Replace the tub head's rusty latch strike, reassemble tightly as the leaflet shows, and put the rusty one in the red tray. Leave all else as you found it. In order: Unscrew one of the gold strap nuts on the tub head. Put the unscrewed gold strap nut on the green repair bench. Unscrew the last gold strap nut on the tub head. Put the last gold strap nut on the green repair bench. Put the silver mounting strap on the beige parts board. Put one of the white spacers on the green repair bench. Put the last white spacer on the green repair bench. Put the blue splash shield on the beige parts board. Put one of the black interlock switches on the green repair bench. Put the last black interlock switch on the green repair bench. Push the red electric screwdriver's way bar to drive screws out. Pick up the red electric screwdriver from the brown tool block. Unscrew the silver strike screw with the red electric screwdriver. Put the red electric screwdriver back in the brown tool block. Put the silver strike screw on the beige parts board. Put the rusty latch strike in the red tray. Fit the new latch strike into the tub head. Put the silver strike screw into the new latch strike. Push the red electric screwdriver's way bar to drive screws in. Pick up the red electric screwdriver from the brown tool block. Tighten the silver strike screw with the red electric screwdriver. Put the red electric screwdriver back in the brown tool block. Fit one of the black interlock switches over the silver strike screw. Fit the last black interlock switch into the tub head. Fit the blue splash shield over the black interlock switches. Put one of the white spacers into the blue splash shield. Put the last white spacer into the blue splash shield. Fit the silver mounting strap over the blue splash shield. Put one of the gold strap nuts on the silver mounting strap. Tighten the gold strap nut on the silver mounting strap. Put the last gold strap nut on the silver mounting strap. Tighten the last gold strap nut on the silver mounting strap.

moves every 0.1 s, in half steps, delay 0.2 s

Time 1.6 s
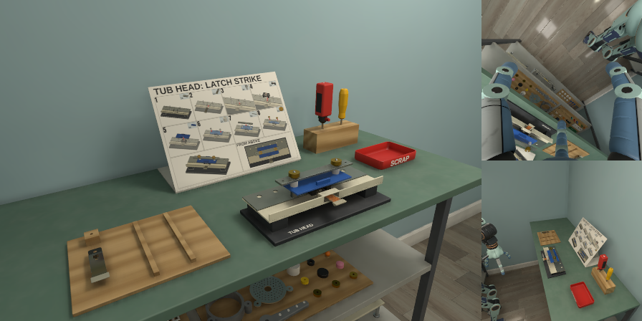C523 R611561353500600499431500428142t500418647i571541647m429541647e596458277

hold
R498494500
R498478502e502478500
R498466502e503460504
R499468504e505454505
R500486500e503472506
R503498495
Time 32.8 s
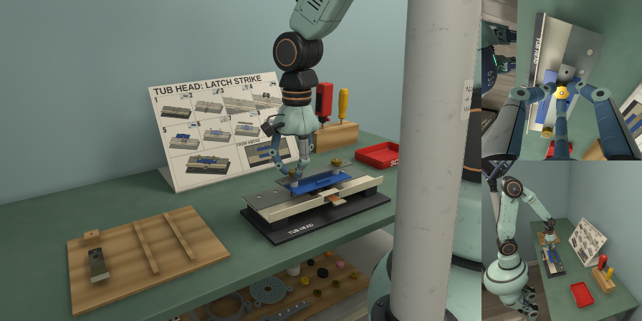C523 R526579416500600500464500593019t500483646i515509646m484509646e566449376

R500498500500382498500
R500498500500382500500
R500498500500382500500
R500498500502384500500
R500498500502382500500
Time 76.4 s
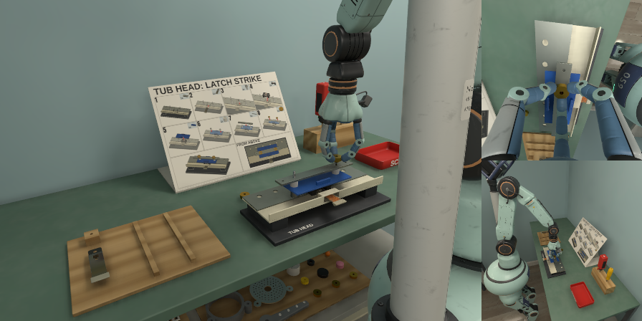C523 R554578431500600500508500400019t500482646i516509646m485509646e573448377

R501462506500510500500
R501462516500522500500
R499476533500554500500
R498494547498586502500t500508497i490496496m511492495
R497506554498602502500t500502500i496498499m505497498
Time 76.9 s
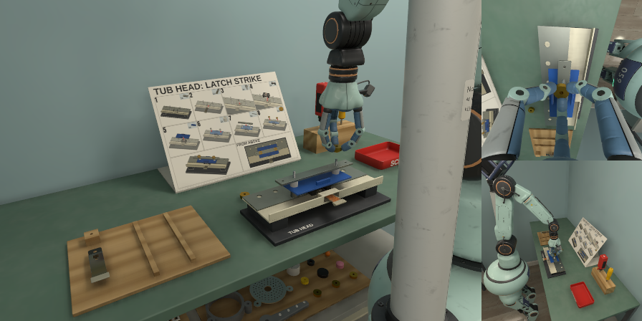C523 R554570433500600501499501400018t500482646i514507645m486509646e575447373

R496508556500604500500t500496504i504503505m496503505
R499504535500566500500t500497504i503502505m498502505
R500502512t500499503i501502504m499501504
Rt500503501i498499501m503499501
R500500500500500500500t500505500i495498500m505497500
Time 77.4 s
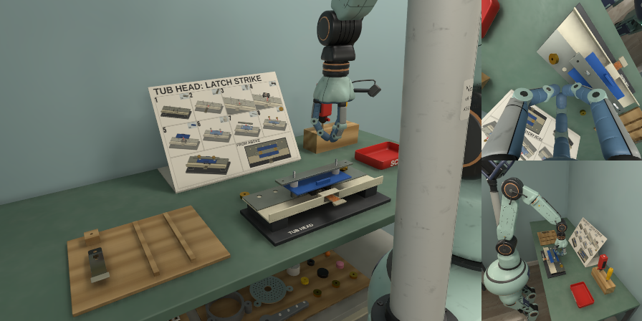C523 R553571445500600499428500431006t500487646i509505645m492504646e572450382

Rt500505500i495497500
R502500500500504500500t500494500i506504500m492505500
R504502499500520500500t500484500i514508499m485509499
R506506499500538500500
R510508500500558500500i510506500
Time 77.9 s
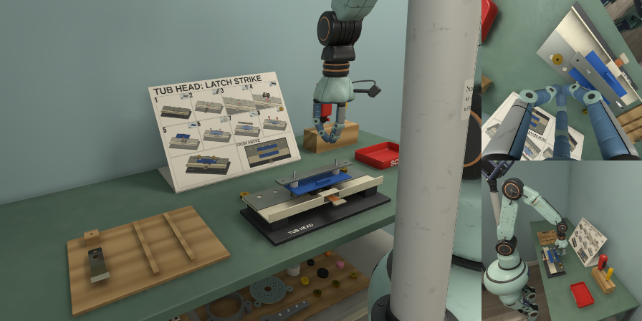C523 R554571445500600499426499433002t500490647i508504648m493504648e572450383

R512510500500572500500m495503500
R515510499500576500500
R515510499500576500500
R513510499500576500500
R513512499500578500500
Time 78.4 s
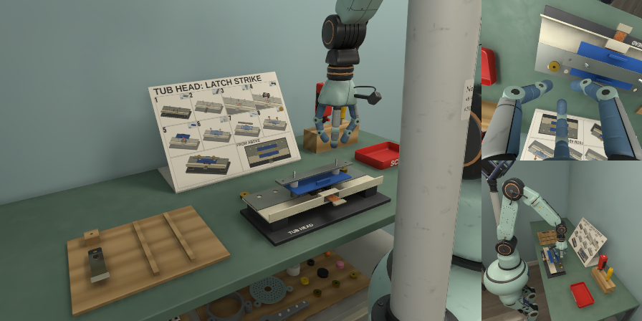C523 R556573445500600500402500482034t500475647i521512647m479512647e572450383

R514512501500578500500
R514510501500576500500
R515510499498576500500
R513510499498574500500
R510508500500560500500
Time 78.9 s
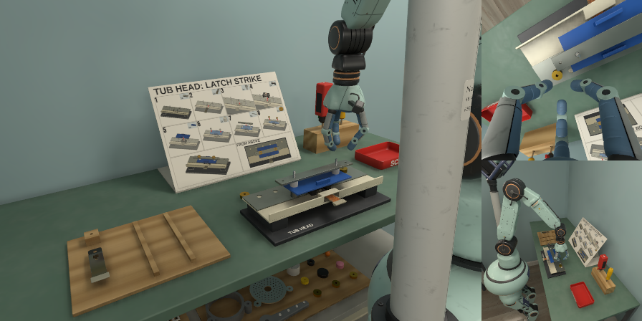C523 R560576445500600500414500552034t500475647i521513647m478513647e573450385

R506506499500542500500
R504504501500520500500
R502500500500506500500
R500500500
hold
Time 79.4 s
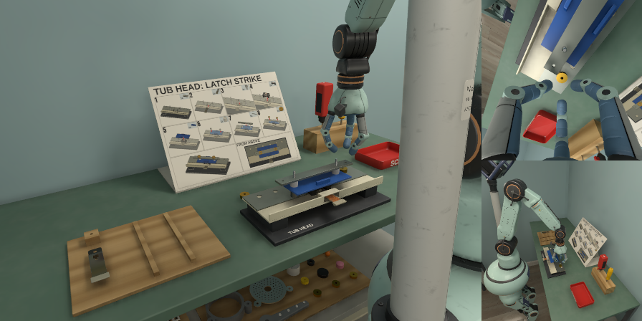C523 R562578445500600500448500585034t500475647i521513647m478513647e573451386

hold
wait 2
R500500498
hold
hold
R500502500t500501500
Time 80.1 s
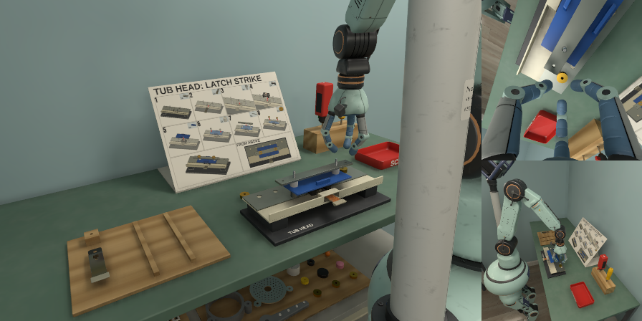C523 R563578445500600500448500585034t500475647i521513647m478513647e573451386

R498518500
R498536500
R500548500
R500550500502500500500
R500542500
R500530500
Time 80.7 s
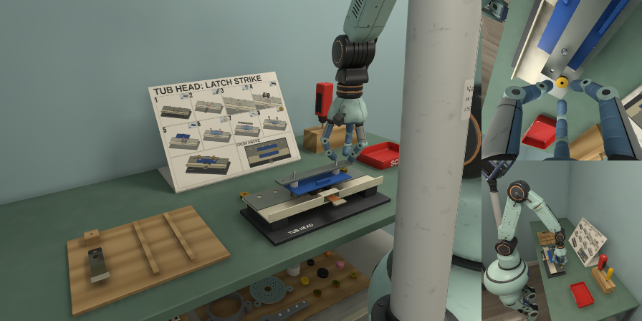C523 R562585445500600500448500585033t500476647i521513647m478513647e572453392

R500516500
hold
hold
Rt500506500i495497500m505497500
hold
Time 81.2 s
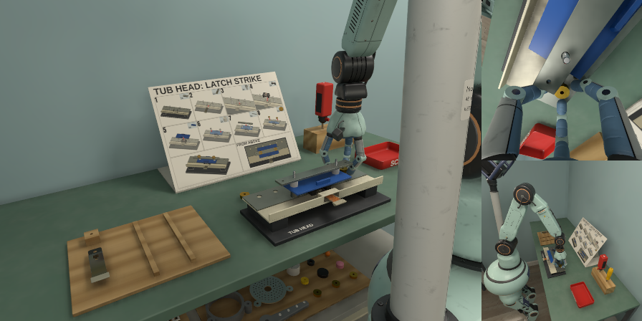C523 R562592445500600500448500585033t500476647i521513647m478513647e571456397

Rt500506500m505497500
Rt500506500i495497500m505497500
Rt500504500i495497500m501499500
Rt500504498i495497498m505497498
Rt500509495i489493493m512493493
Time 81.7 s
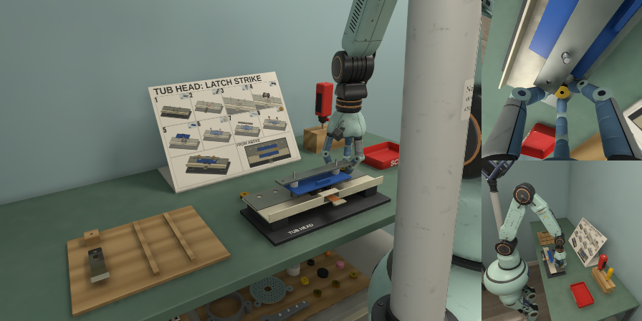C523 R562591445500600500448499585022t500482648i517510648m483510648e571456397

Rt500511494i487492492m514492492
Rt500510495
hold
Rm512492494
hold
hold
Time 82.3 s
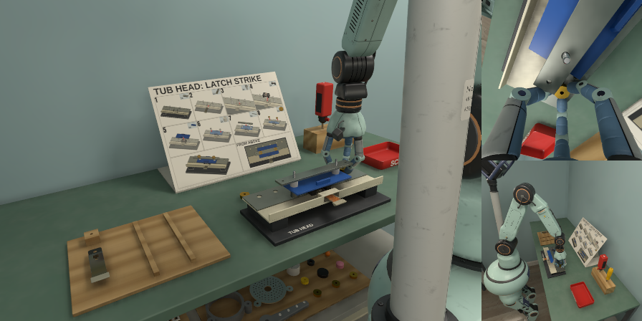C523 R562592445500600500448500585020t500483647i515509646m484510646e571456397

R500478500
R500456498
R500444498
R497440504
R489436524
R478444546498502500500t500512495i487492493m513491493
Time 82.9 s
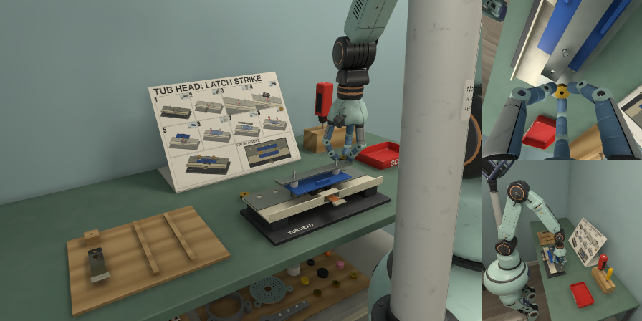C523 R562582444500600501448499585020t500483647i515509646m484509646e572452390

R466474577498504500500t500510495i489492494m512492494
R458510593498504500500
R466546575500504500500t500512495i487491493m514492493
R481570543t500513494i485491492m515491492
R492584517t500514493i484490490m517489490
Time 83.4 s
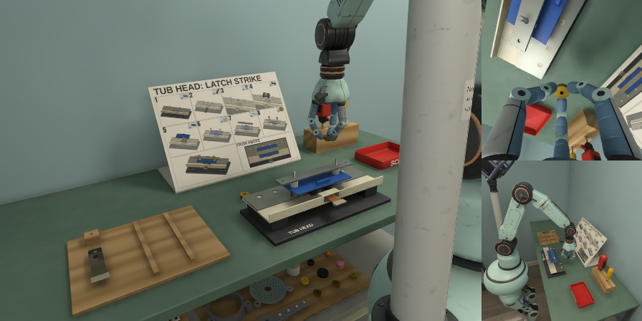C523 R554578463500600499451501587020t500483647i515509646m484509646e569457399

R499586504
R500574500
R500556500500502500500
R500528498
R500508498502500500500t500512494i488491493m514491492
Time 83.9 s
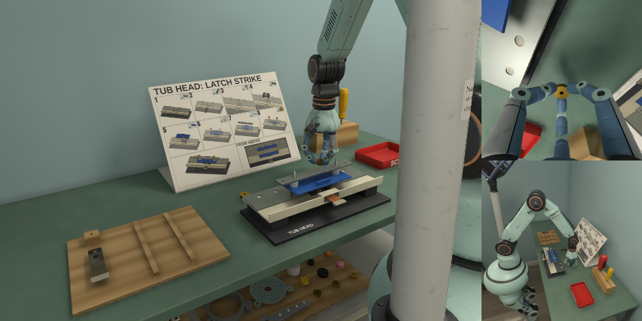C523 R553597465500600499451501587019t500483646i515509646m484509646e566465411

Rt500510495i490492495m511492494
hold
R500502500
R500510500
R500520498
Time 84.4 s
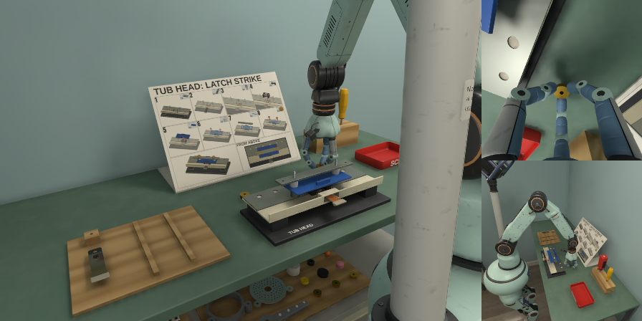C523 R553599465500600500451500587020t500483646i516509646m484509646e565467413

R500520500
R500516500t500508497i492494496m508494496
Rt500503499i497498499m503498499
Rt500499500i501501500m499501500
R500500500t500497500i503502500m497502500
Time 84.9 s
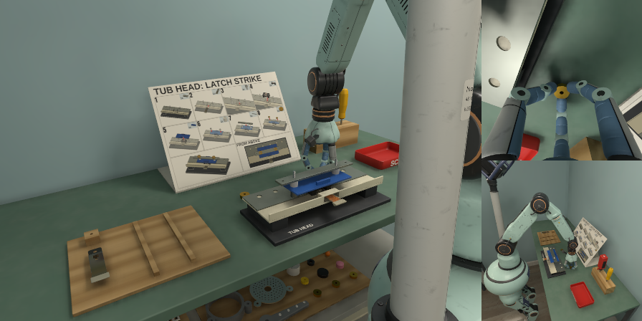C523 R553603465500600500451500587020t500482647i516509646m484509646e565469415

Rt500495500i504502500m496502500
Rt500493500i505503500m495503500
Rt500496500m497502500
Ri502501500
hold
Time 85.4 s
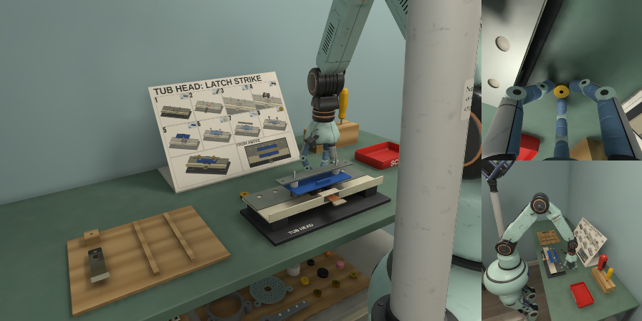C523 R553603465500600500451500587032t500476647i520512647m479512647e564469415

hold
R500476500
R500450500
R500426498
R499414494t500495500i505503500m495503500
R493408482t500491500i508505500m492504500
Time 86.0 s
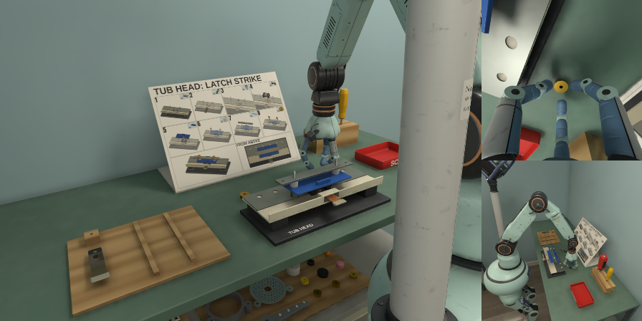C523 R553598465500600500451500587034t500475647i522512647m478513647e565466412

R489414465i507504500m493504500
R479430436496500499500
R470446410494500499500
R465464395495502497500
R464480388495502497500
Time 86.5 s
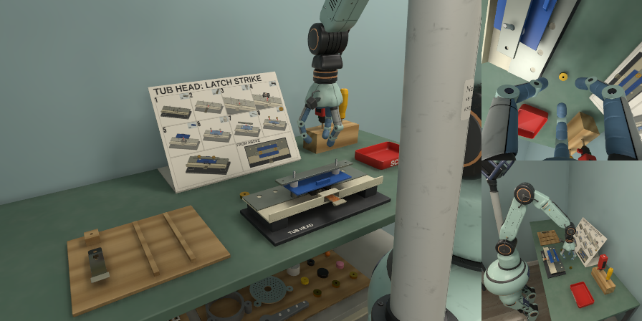C523 R550575457500600500451500587050t500467647i529517647m471516647e569455394

R462492390492500498500
R466502401
R479522436496500499500
R491536474
R497530493
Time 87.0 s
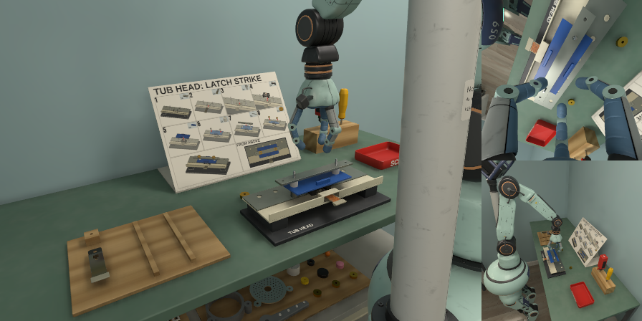C523 R541570428503600496452505587052t500466647i529517647m471517647e571448375

R498512500498500502500
hold
hold
R500520502t500501500i499500500m501500500
R500540502t500505499i495497499m505497499
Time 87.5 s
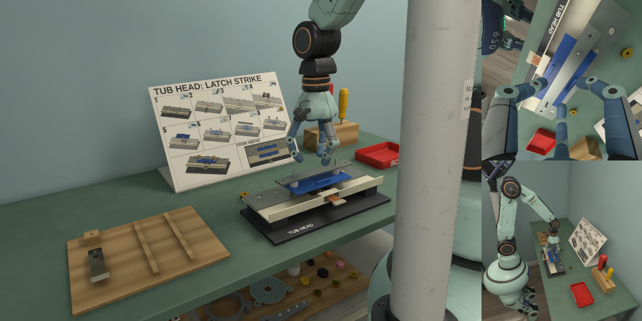C523 R539575425503600495452506587052t500466647i529517647m471517647e569448377

R500542502t500503500i497498500m503498500
R500532500t500504499i495497499m504497499
R500516500t500500501i500500501m500500501
R500506500t500499500i501500500m499500500
Rt500499500
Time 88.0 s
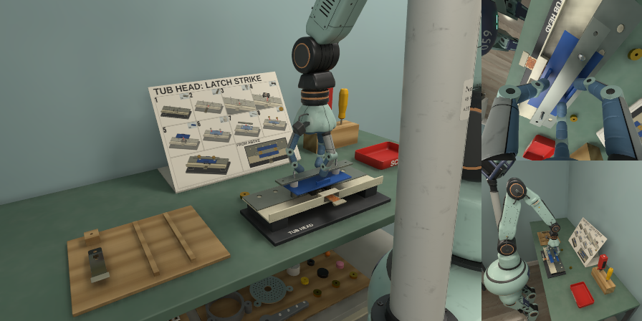C523 R539583425503600494452506587044t500470647i526515646m474515646e566451383

Rt500507500i494497500m505497500
Rt500512500i489494500m510494500
Rt500512500m510494500
Rt500500499i489493499m499500499
Rt500505497i497496497m503497497
